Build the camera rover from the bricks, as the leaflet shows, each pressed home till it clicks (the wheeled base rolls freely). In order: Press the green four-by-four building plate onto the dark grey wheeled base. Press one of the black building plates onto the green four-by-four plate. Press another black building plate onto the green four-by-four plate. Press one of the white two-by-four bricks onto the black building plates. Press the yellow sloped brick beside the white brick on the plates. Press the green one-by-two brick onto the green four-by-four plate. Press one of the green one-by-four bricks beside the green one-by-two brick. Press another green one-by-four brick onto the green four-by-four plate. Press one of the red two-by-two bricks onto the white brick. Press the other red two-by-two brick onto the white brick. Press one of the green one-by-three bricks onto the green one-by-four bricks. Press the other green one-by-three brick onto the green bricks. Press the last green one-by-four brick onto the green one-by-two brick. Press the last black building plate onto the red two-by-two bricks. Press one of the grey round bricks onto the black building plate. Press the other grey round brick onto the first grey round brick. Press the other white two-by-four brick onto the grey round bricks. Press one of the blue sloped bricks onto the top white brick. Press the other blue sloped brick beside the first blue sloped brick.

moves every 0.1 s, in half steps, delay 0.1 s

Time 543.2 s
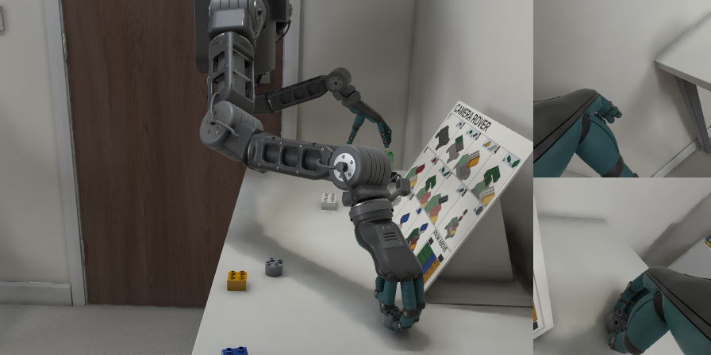C517 R550604435500600500535500406030t515524624i524569625m506570625r490541566e484559528 L583601690500600500402500518096t515512623i521394624m504394625r487393622e479576729

Rt500504500i500495500
Rt500501500i500499500m500501500
Rt500505498i500499499m500500499r500500498
R501486502r500500497
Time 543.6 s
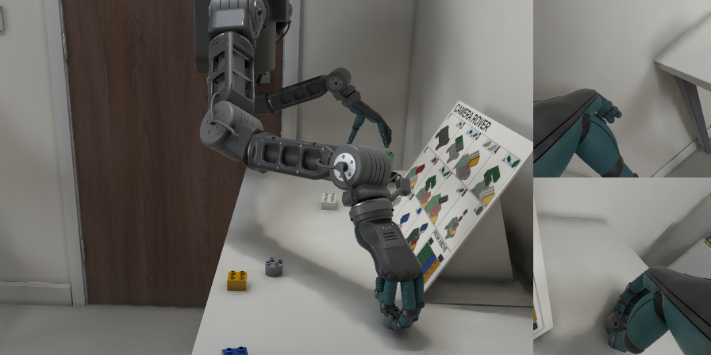C517 R550604435500600500535500406028t515525625i524567626m506568625r490541566e484559528 L583601690500600500402500518096t515512623i521394624m504394625r487393622e479576729

R501464502t500506499i499497499m500497499
R503448518500492500500i499496500r500500497
R506446551500480500500
R509458582500470500500t501505499i500496499m500497500r500501498
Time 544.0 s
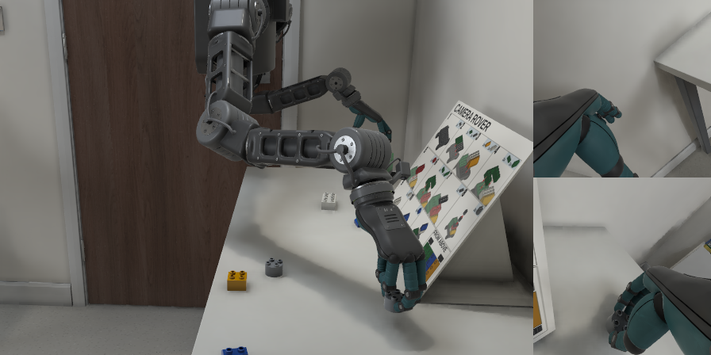C517 R551596437500600500539500408027t515526624i524567626m506568625r490541563e482558528 L583601690500600500402500518096t515512623i521394624m504394625r487393622e479576729

R513476596502464499500
R514488599502462499500
R514490599502460499500e452514527
R515490601502460499500
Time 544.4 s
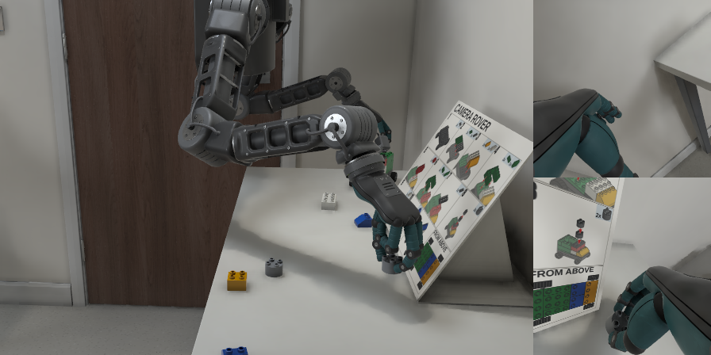C517 R553591457500600499561499421026t515525624i524566625m506567625r490542561e472563534 L583601690500600500402500518096t515512623i521394624m504394625r487393622e479576729

R513492602503462501500
R515492601503462501500
R515492601502460499500
R515492601502460499500
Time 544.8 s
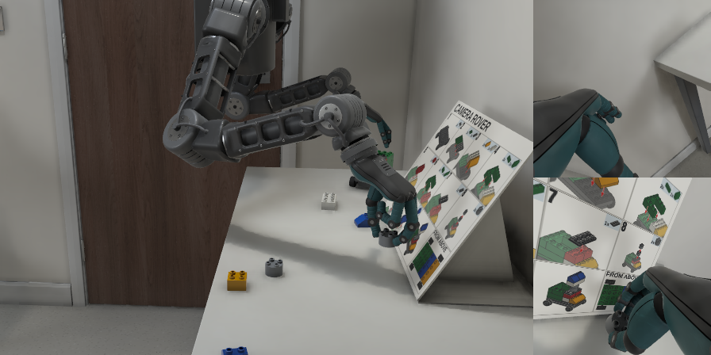C517 R556589479500600499581500441026t515525624i524566625m506567625r490542561e463565539 L583601690500600500402500518096t515512623i521394624m504394625r487393622e479576729

R514492599502462499500
R514490599504462499500
R515490601504462499500
R515490601502460499500
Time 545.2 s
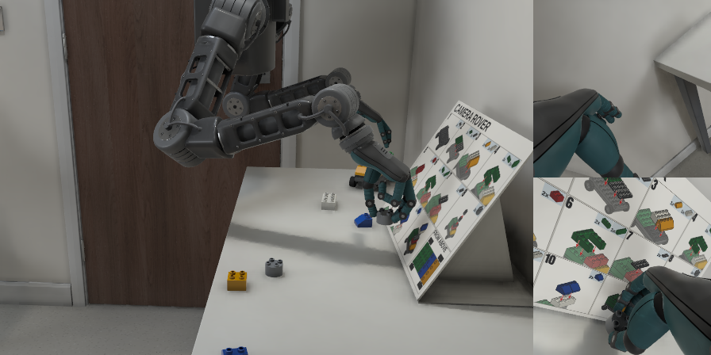C517 R558587500500600500594500465026t515525624i524566625m506567625r490542561e458566543 L583601690500600500402500518096t515512623i521394624m504394625r487393622e479576729

R514490599500460500500
R514490599503462501500
R516490599503462501500
R516490599502462499500
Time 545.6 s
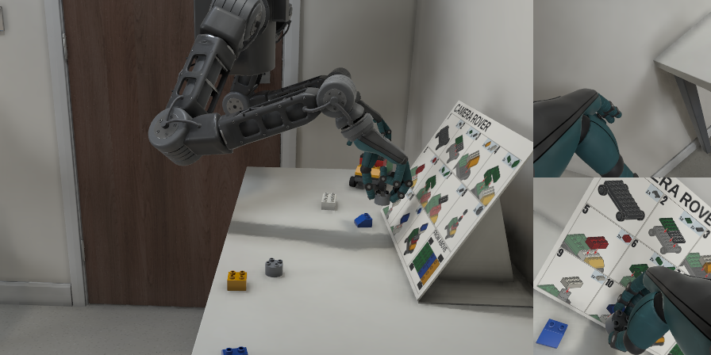C517 R561585521500600500600500493026t515525624i524566625m506567625r490542561e455565544 L583601690500600500402500518096t515512623i521394624m504394625r487393622e479576729

R514490599502462499500
R512490600502462499500
R514490599502462499500
R516488599502462499500
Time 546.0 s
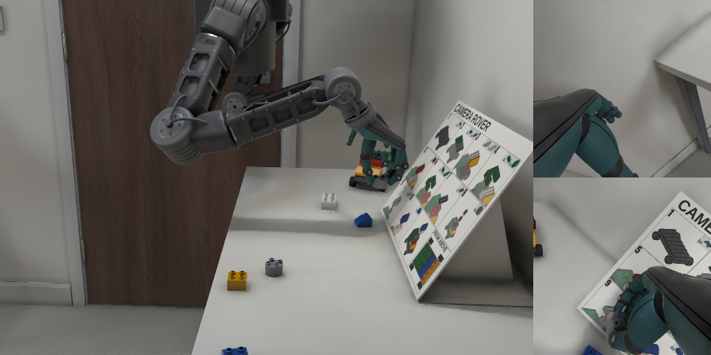C517 R564584542500600500598500521026t515525624i524566625m506567625r490542561e456564542 L583601690500600500402500518096t515512623i521394624m504394625r487393622e479576729

R516488599500462500500
R515490601500460500500
R515490601502462499500
R514490599502462499500
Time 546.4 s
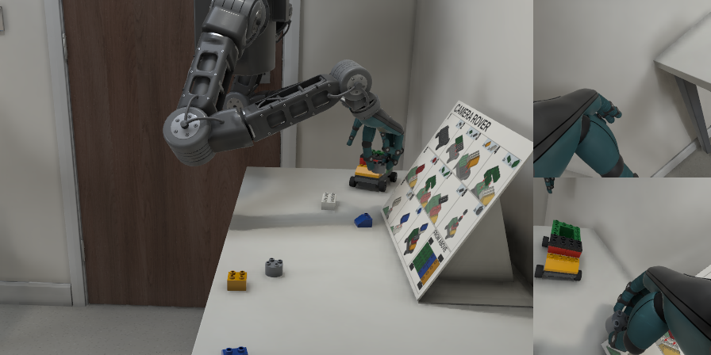C517 R567582563500600499588501547026t515525624i524566625m506567625r490542561e462564538 L583601690500600500402500518096t515512623i521394624m504394625r487393622e479576729

R514490599502462499500e561512498
R514492599502462499500e567516507
R515496601502462499500e571518514
R515500601502460499500e575518519
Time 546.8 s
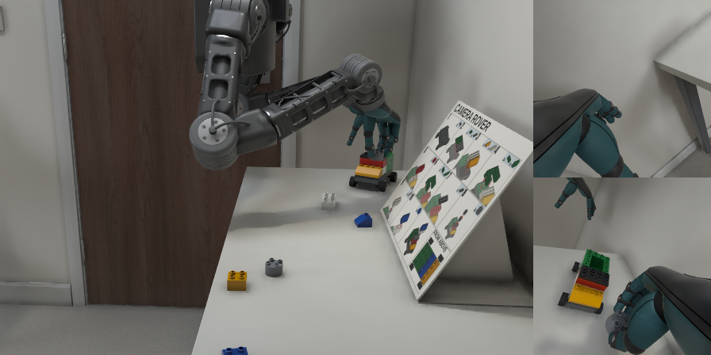C517 R570580584500600499572500569026t515525624i524566625m506567625r490542561e475566537 L583601690500600500402500518096t515512623i521394624m504394625r487393622e479576729

R515502601503460501500e576518527
R512504589503466501500
R510506571500474500500
R505506543500484500500
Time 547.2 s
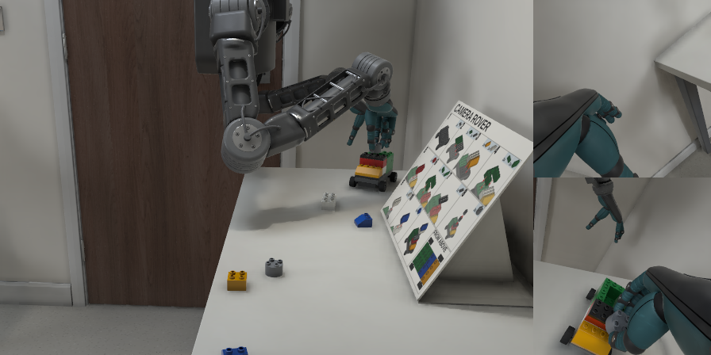C517 R572581604500600500552500586026t515525624i524566625m506567625r490542561e490569542 L583601690500600500402500518096t515512623i521394624m504394625r487393622e479576729

R501504519
R500502504502498499500
hold
Rt502506499r500500499
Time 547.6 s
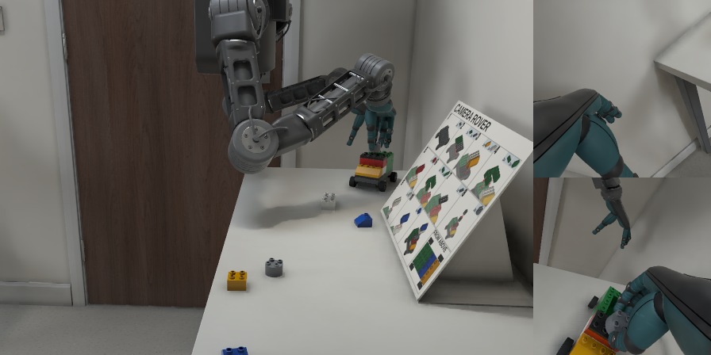C517 R573581608500600500547500588026t515525624i524566625m506567625r490542561e494570544 L583601690500600500402500518096t515512623i521394624m504394625r487393622e479576729

R500502500499502498500
R498504501496506495500
R498506501495506493500
R498508501
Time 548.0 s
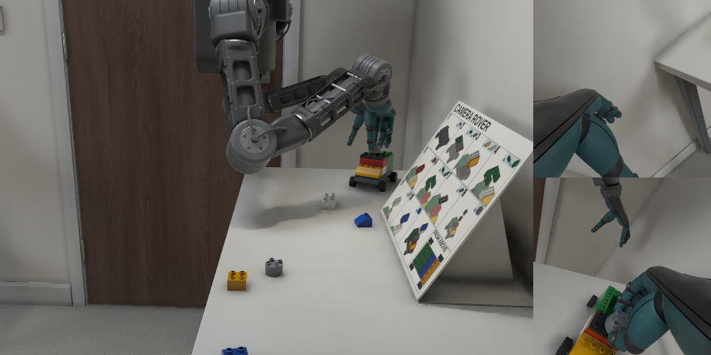C517 R573582608502600498549500587026t516525624i524566625m506567625r490542560e493570544 L583601690500600500402500518096t515512623i521394624m504394625r487393622e479576729

R500510500
R500510500
R500508500
hold
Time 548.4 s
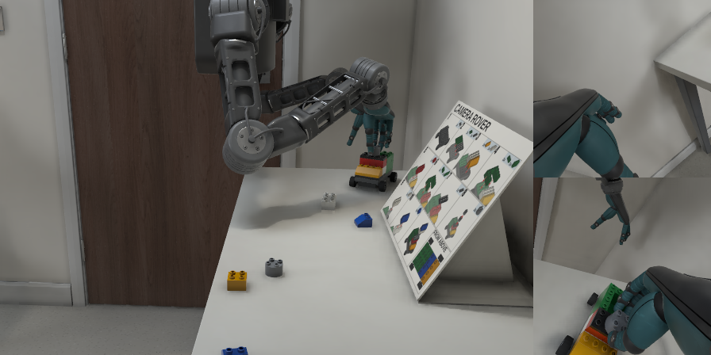C517 R573584608503600498550500587026t516525624i524566625m506567625r490542560e491570544 L583601690500600500402500518096t515512623i521394624m504394625r487393622e479576729

hold
hold
R497508499t500511498i499494499m500495498
R497514499t501519495i498490498m500491497
R495520498t502525492i498487496m499489495r500501498
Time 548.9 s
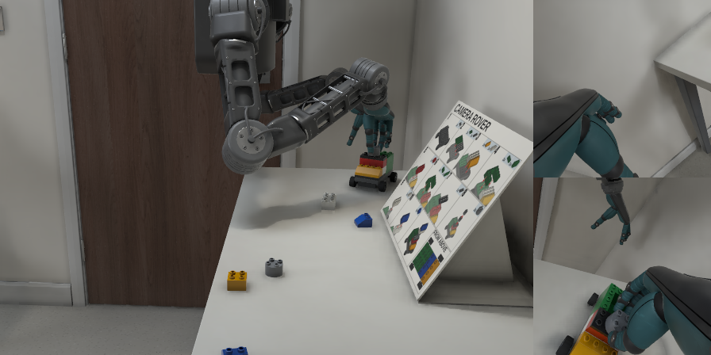C517 R573584608504600498550500587026t516526624i524566625m506567625r490542560e491570544 L583601690500600500402500518096t515512623i521394624m504394625r487393622e479576729

R495522498t502525492r500501497
R495518498
Rm500490497r500501498
R497512499
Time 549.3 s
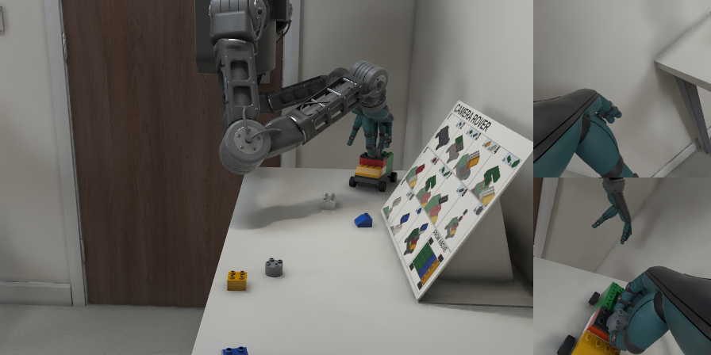C517 R572585608504600498550499587024t515527624i524565625m505566624r490542558e489570544 L583601690500600500402500518096t515512623i521394624m504394625r487393622e479576729

R500506500
R500504500
R502502499
hold
